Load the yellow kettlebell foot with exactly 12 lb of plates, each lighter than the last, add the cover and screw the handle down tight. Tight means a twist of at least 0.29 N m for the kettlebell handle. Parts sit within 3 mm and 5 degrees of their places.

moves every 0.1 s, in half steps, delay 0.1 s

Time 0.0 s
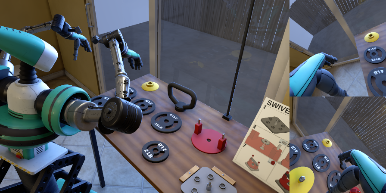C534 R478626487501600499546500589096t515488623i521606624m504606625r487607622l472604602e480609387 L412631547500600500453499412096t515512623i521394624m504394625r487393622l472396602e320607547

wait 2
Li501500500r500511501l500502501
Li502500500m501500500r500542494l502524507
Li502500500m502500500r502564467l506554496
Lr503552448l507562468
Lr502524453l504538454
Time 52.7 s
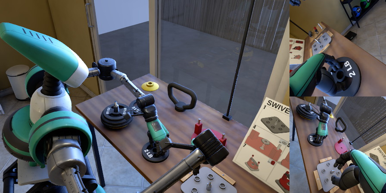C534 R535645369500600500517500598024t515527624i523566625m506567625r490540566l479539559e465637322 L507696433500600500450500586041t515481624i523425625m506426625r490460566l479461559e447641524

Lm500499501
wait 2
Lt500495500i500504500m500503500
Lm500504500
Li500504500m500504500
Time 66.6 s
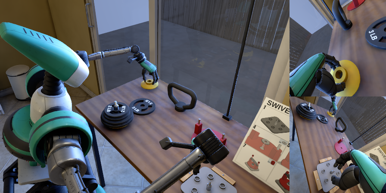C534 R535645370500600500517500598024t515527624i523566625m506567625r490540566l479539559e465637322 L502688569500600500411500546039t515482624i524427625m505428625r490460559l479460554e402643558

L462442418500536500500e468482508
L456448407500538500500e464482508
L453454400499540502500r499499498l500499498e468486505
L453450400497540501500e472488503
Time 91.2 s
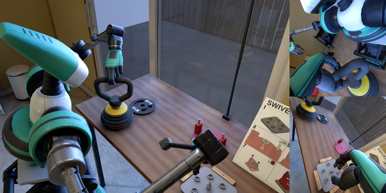C534 R535645370500600500517500598024t515527624i523566625m506567625r490540566l479539559e465637322 L459637488501600499508500600027t514473624i524432626m506431625r490457556l478458551e406629556

Lt501517500i500486500m500486500r500502506l500501503
Lt500518500i500484500m500483500r500501504l501502506
Lt500517500i500483500m500482500r500500503
Lt500513500r500500502l501501504
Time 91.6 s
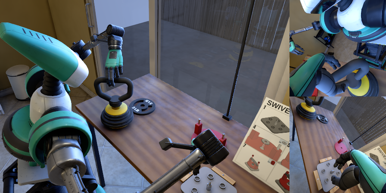C534 R535645370500600500517500598024t515527624i523566625m506567625r490540566l479539559e465637322 L459637488501600500508500600061t515490625i524415626m506414625r490459561l479460556e406629556

Lm500494500l500500502
Lm500499500r500500502l500500502
Lr500500502
L503498499494500501500r500500502
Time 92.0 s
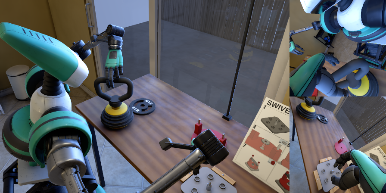C534 R535645369500600500517500598024t515527624i523566625m506567625r490540566l479539559e465637322 L459637488501600500508500600080t515501625i524407626m506405625r490459564l479461559e406629556

L506498502489502502500r500500502
L512494503482502502500
L517490506477500502500r500501501
L518488505477500502500
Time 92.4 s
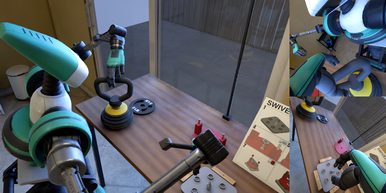C534 R535645369500600500517500598024t515527624i523566625m506567625r490540566l479539559e465637322 L461636488499599488509512599080t515501625i524407626m506406625r490459566l479461560e406632556

L518488505477500502500
L518488505476500501500
L518488505476500501500
L518490505475500503500
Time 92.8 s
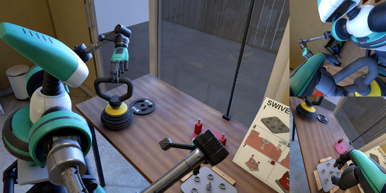C534 R535645369500600500517500598024t515527624i523566625m506567625r490540566l479539559e465637322 L465634488497596471508529595080t515501625i524407626m506406625r490460566l479461560e407635556

L518490505477500502500
L523494491484500502500
L526496471e524496492
L525500443e535492487
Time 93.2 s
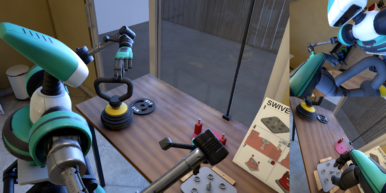C534 R535645370500600500517500598024t515527624i523566625m506567625r490540566l479539559e465637322 L470632485495591460508540591080t515501625i524406626m506406625r490460566l479461560e410637555

L519500419e539492485
L495500409
L468502410t499494501
L438500431t499494501
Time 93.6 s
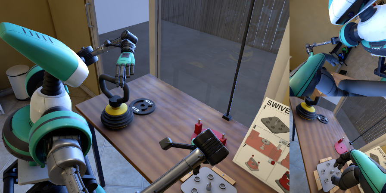C534 R535645370500600500517500598024t515527624i523566625m506567625r490540566l479539559e465637322 L469632468495592461508540591082t515503624i524406626m506406625r490460566l479461560e417636552

L417498456e458498518
L408498488t500498500i500499500e433500526
L407500518e416504527
L421500549t502500500e405510525
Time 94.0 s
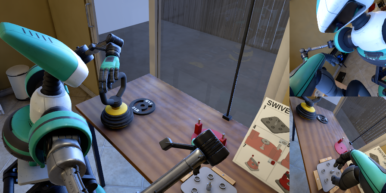C534 R535645369500600501517499598024t515527624i523566625m506567625r490540566l479539559e465636322 L451632465496592460508540591078t513499625i524406626m506406625r490460566l479461560e405636557

L440500571t503501500e405508517
L471500586e421508511
L501500594t501502500e452506505
L533500588
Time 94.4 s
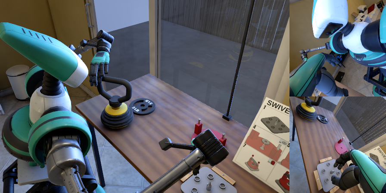C534 R535645369500600501517499598024t515527624i523566625m506567625r490540566l479539559e465637322 L444632481496591460508540591078t516499625i524406626m506406625r490460566l479461560e388637560

L562500574
L582500546t500502500
L593500518t499503499e581500488
L590500482e585494483
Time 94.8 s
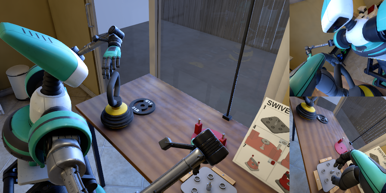C534 R535645370500600500517500598024t515527624i523566625m506567625r490540566l479539559e465637322 L460632491495591460508541591080t517500625i524406626m506406625r490460566l479461560e400638558

L581500452t498502499e583492478
L558500428e573494476
L533500412t497500500e555494478
L498500408t498499500e529496488
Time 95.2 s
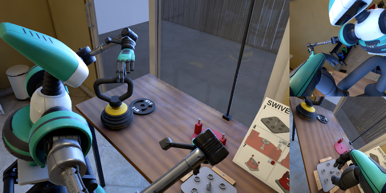C534 R535645370500600500517500598024t515527624i523566625m506567625r490540566l479539559e465636322 L472633478495592460508540591083t516504624i524406626m506406625r490460566l479461560e415637553

L468500413t498498501e509498497
L440500430t499497501e483498508
L419500452t500496501
L407498485
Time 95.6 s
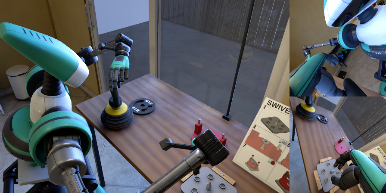C534 R535645369500600500517499598024t515527624i523566625m506567625r490540566l479539559e465636322 L461633463496592461508539592082t512503624i524406626m506406625r490460566l479461560e413636554

L406500516t502496500
L420500546t503497500
L438500570t503499500e399502520
L468500586t502502500e416502512
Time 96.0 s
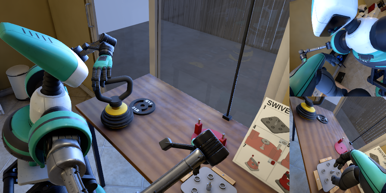C534 R535645369500600501517499598024t515527624i523566625m506567625r490540566l479539559e465637322 L445633471496592460508540591077t514498624i524406626m506406625r490460566l479461560e395637559

L496500595t502503500
L531500589
L559500574t500503500
L581500548
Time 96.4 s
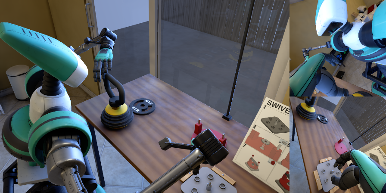C534 R535645369500600500517499598024t515527624i523566625m506567625r490540566l479539559e465637322 L450633489496591460508541591079t516499625i524406626m506406625r490460566l479461560e391639560

L592500519e581498488
L592500486e587494483
L583500456t498502500e583494478
L560500429t498501499e573494476
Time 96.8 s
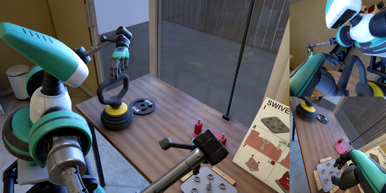C534 R535645370500600500517500598024t515527624i523566625m506567625r490540566l479539559e465637322 L468633487495591460508540591082t517502625i524406626m506406625r490460566l479461560e409639556

L535500413e555494478
L500500407t498498500e529496488
L469500411t498497500
L441500429
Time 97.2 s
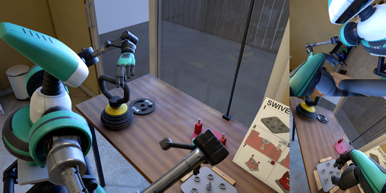C534 R535645369500600500517500598024t515527624i523566625m506567625r490540566l479539559e465637322 L469633469495592461508540592083t514503624i524406626m506406625r490460566l479461560e417637552

L420498451t500496501
L408500483e439502525
L407500511e417502529
L424500529t502498500
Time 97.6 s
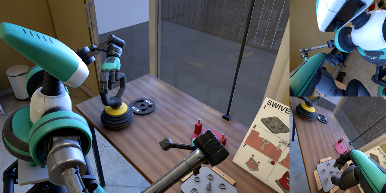C534 R535645369500600501517499598024t515527624i523566625m506567625r490540566l479539559e465637322 L452633464496592460508540591079t513500625i524406626m506406625r490460566l479461560e406638557

L449498534t502500500
L475500524t501501500
hold
L501500503
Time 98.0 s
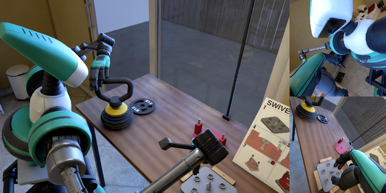C534 R535645370500600500517500598024t515527624i523566625m506567625r490540566l479539559e465637322 L445633469496592460508540591080t515500625i524406626m506406625r490460566l479461560e397638559

hold
hold
hold
L495496518498498499500
L491494540
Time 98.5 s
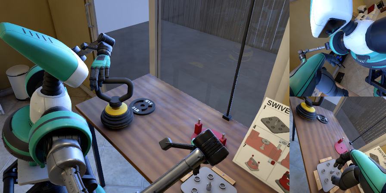C534 R535645369500600500517500598024t515527624i523566625m506567625r490540566l479539559e465637322 L445633470496592460508540591080t515500625i524406626m506406625r490460566l479461560e396639559

L495496566
L506500583
L531500584500500500500t501505499e487500501
L556500572
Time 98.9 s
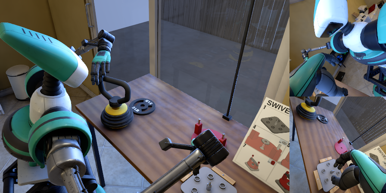C534 R535645369500600501517499598024t515527624i523566625m506567625r490540566l479539559e465637322 L446633484497591459507541591078t515499625i524406626m506406625r490460566l479461560e389639560

L577500547t500504499
L588500519
L589500488
L583500461e581492478
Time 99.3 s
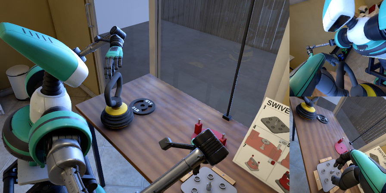C534 R535645370500600500517500598024t515527624i523566625m506567625r490540566l479539559e465637322 L462633491496591459507541591082t517502624i524406626m506406625r490460566l479461560e404640557

L563498436t498500500
L539498418
L508500410t498498500
L481500411e516496494
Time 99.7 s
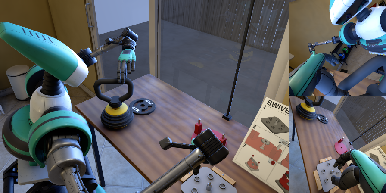C534 R535645370500600500517500598024t515527624i523566625m506567625r490540566l479539559e465636322 L473633477496591459507541591083t516504624i524406626m506406625r490460566l479461560e417639552

L452500424t498497501e492494505
L428500442t499496501
L414498471
L408500498t502496501
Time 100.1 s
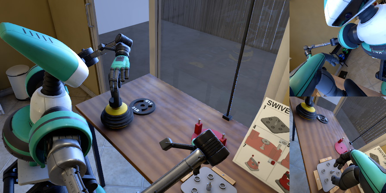C534 R535645369500600500517500598024t515527624i523566625m506567625r490540566l479539559e465636322 L462633463497592460508540591082t512502624i524406626m506406625r490460566l479461560e412639554

L415500528e413504527
L427502553t503499500e404502523
L451500576t503500500e408504517
L477500587e428504508
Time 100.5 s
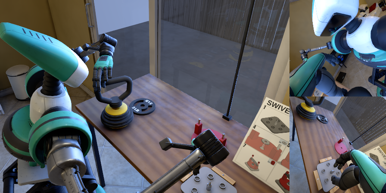C534 R535645369500600501517499598024t515527624i523566625m506567625r490540566l479539559e465637322 L446633471497591459507541591077t514498625i524406626m506406625r490460566l479461560e394639560

L511500590t502503500
L538500584t501503499
L564500567
L578500546t499503499
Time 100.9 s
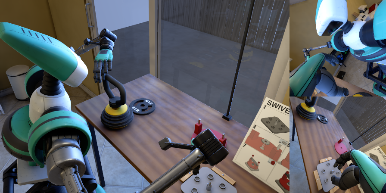C534 R535645369500600500517499598024t515527624i523566625m506567625r490540566l479539559e465636322 L449633488497591459507541591078t516499625i524406626m506406625r490460566l479461560e392641560

L572500521t499503500
L556500503t498503500e548494493
L529500495t499501500e524492496
Lt499499500e508498498
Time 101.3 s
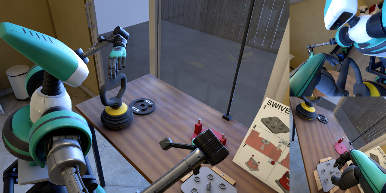C534 R535645370500600500517500598024t515527624i523566625m506567625r490540566l479539559e465637322 L463633491496591459507541591082t515502624i524406626m506406625r490460566l479461560e403641558

hold
hold
hold
L506500499
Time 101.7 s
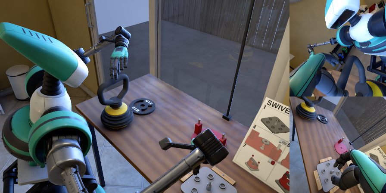C534 R535645370500600500517500598024t515527624i523566625m506567625r490540566l479539559e465637322 L463633491497591459507541591081t515501624i524406626m506406625r490460566l479461560e403641558

L508498498
L509498497
L510500495501500498500
L510500495t499499500
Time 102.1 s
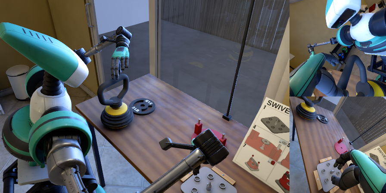C534 R535645370500600500517500598024t515527624i523566625m506567625r490540566l479539559e465637322 L465633491497591459507541591081t516501624i524406626m506406625r490460566l479461560e405641557

L510498495
L512498493
L512500493
L510500492t498499500
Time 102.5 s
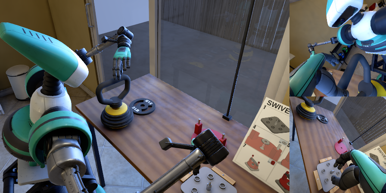C534 R535645370500600500517500598024t515527624i523566625m506567625r490540566l479539559e465637322 L467633489497591460507541591081t516501624i524406626m506406625r490460566l479461560e407641556

L510500492
L508498491
L508498491
L507500493
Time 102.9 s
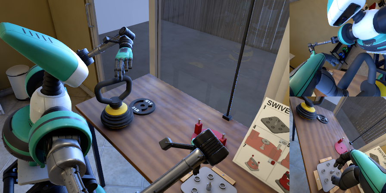C534 R535645370500600500517500598024t515527624i523566625m506567625r490540566l479539559e465637322 L469633488497591460507540591081t515501624i524406626m506406625r490460566l479461560e409641555

L508500491
L508500491
L507500490
L507500490
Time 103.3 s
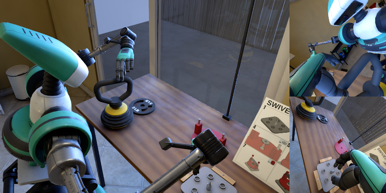C534 R535645370500600500517500598024t515527624i523566625m506567625r490540566l479539559e465637322 L471633486497591460507541591081t515501624i524406626m506406625r490460566l479461560e411641555

L507498490
L507498490
L505500489
L505500489t499498501
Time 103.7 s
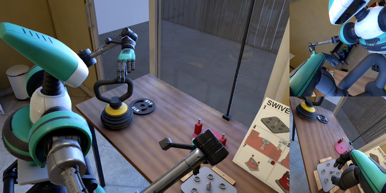C534 R535645370500600500517500598024t515527624i523566625m506567625r490540566l479539559e465637322 L472633484497591460507540591081t515501624i524406626m506406625r490460566l479461560e413641554

L503500488
L503500488
L503500488t500498500
L503498488
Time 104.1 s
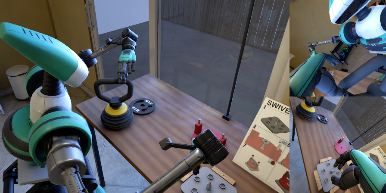C534 R535645370500600500517500598024t515527624i523566625m506567625r490540566l479539559e465637322 L473633482497591460507540591080t514500625i524406626m506406625r490460566l479461560e415641553

L503498488e503494499
L502500489
L500500488t500499500
L501500487
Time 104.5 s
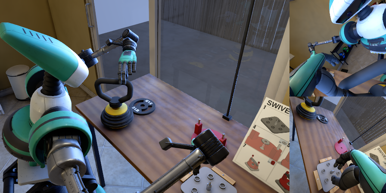C534 R535645370500600500517500598024t515527624i523566625m506567625r490540566l479539559e465637322 L473633479497592460507540591081t515501624i524406626m506406625r490460566l479461560e416640553

L501500487
L500500486t500496500
L500500486
L500500486t499493501
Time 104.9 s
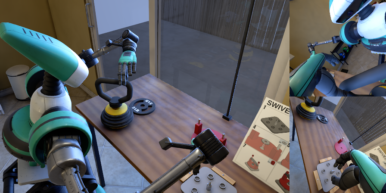C534 R535645370500600500517500598024t515527624i523566625m506567625r490540566l479539559e465637322 L473633477497592460507540591085t515505624i524406626m506406625r490460566l479461560e417640552

L499500483t499492501
L498500482t499491501
L498500482t499489501
L496500481t500488501
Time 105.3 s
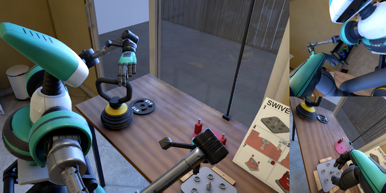C534 R535645370500600500517500598024t515527624i523566625m506567625r490540566l479539559e465637322 L473633475498592460507540591086t515506623i524406626m506406625r490460566l479461560e417639552

L495500478t500487502
L494500477t500485502
L499498497500500500500t500484502
L503500502t501481502
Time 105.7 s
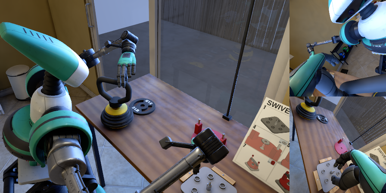C534 R535645370500600500517500598024t515527624i523566625m506567625r490540566l479539559e465637322 L473633474498592461507539592088t513508623i524406626m506406625r490460566l479461560e418639552

L503500499497500501500t502481501
hold
Lt501484501
L498498492t501485501
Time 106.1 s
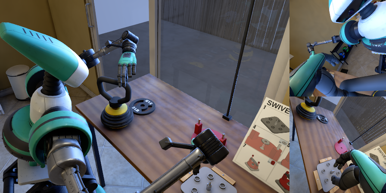C534 R535645370500600500517500598024t515527624i523566625m506567625r490540566l479539559e465637322 L473633475497592460507540592081t515501624i524406626m506406625r490460566l479461560e418640552

L498498492t500487501i500498500m500498500
L499498502497500501500t500493503i500493500m500493500
L500494512t500499502i500489499m500488500
L498474518497500501500t500503501
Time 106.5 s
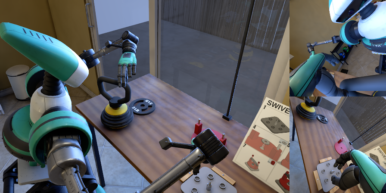C534 R535645370500600500517500598024t515527624i523566625m506567625r490540566l479539559e465637322 L474633475497591460507541591084t515499625i524400626m506401626r490460566l479461560e417640552

L497450519t500506499
L487436527t500510498
L472434539t500509498e487470506
L455452559t500507498e463480517
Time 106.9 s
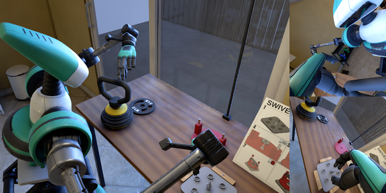C534 R535645369500600500517500598024t515527624i523566625m506567625r490540566l479539559e465637322 L472623480497591459507541591096t515507625i524396625m506394625r490460566l479461560e417636552

L441474576t500504499e442496524
L435490586e432506525
L433492588e429504521
L434494584e433504516
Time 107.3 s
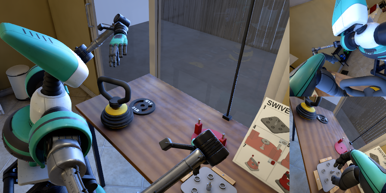C534 R535645370500600501517499598024t515527624i523566625m506567625r490540566l479539559e465637322 L461618496498591458507542591096t515512623i524396625m506393625r490460566l479461560e403635558

L435494582e437502512
L442494575501502503500e445500507
L451496564
L466496545
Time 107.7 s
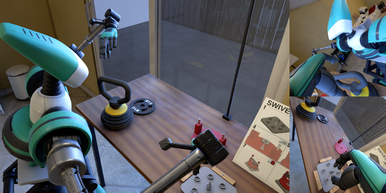C534 R535645370500600501517499598024t515527624i523566625m506567625r490540566l479539559e465636322 L448616513497591458507542591096t515512623i524396625m506393625r490460566l479461560e391636560

L480498527
L491498513
hold
hold
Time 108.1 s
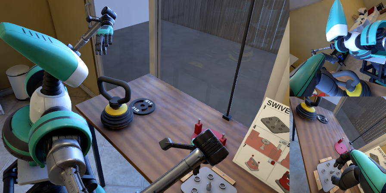C534 R535645370500600500517500598024t515527624i523566625m506567625r490540566l479539559e465636322 L445616519496591459507542591096t515512623i524396625m506393625r490460566l479461560e389636560

L498500499
hold
hold
hold
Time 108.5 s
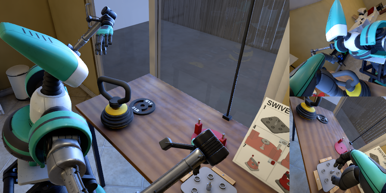C534 R535645370500600500517500598024t515527624i523566625m506567625r490540566l479539559e465636322 L445616519496591459507541591096t515512623i524396625m506393625r490460566l479461560e389636560

hold
hold
hold
hold
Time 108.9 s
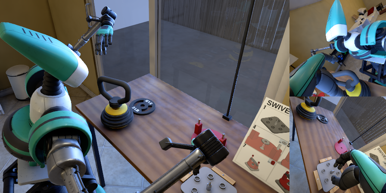C534 R535645370500600500517500598024t515527624i523566625m506567625r490540566l479539559e465636322 L445616519496591459507541591096t515512623i524396625m506393625r490460566l479461560e389636560

done
